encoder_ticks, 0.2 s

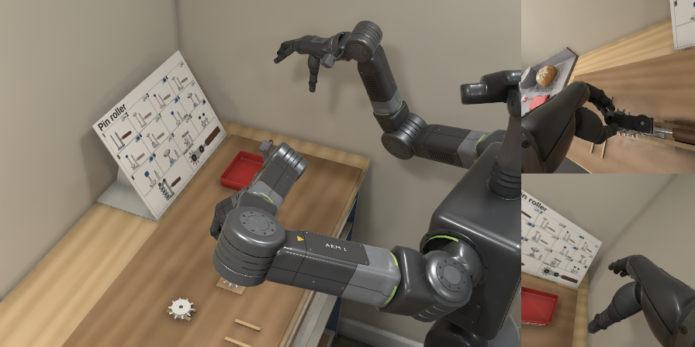R joints 67 13 -17 100 14 -102 18, 597 -183 331, 38 -1 -92, 92 0 38, 96, tips 15 -12 123, 21 106 124, 4 106 125, -13 107 122, -28 104 102. L joints 118 41 -115 116 73 -95 122, 456 230 163, 0 1 -100, -64 -77 -1, 19, tips 15 -29 124, 24 -64 125, 6 -63 125, -10 -43 56, -22 -42 51. Torso joints 319. Base. Camera -148 914 1100, 47 -61 -64, -78 -62 1
2809,2192,1858,3187,2207,889,2258,96,15,-12,123,21,106,124,4,106,125,-13,107,122,-28,104,102,3391,2517,742,3373,2879,962,3433,19,15,-29,124,24,-64,125,6,-63,125,-10,-43,56,-22,-42,51,319,0,0,2048

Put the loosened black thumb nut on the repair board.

2809,2192,1858,3187,2207,889,2258,96,15,-12,123,21,106,124,4,106,125,-13,107,122,-28,104,102,3407,2517,756,3365,2898,949,3416,5,16,-47,118,22,-56,123,6,-55,122,-10,-43,56,-21,-42,51,319,0,0,2048
